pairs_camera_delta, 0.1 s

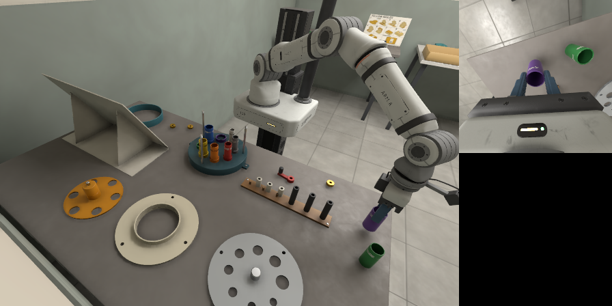R 409 164 607, -5 77 63, -67 44 -59, 35. Base. Camera 578, 5 -77 -63

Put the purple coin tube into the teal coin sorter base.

position x=-33 y=-36 z=+10 rotation rx=-0.4 ry=+8.3 rz=+6.8 grip=-35 | base forward=+0 left=+0 turn_left=+0.0
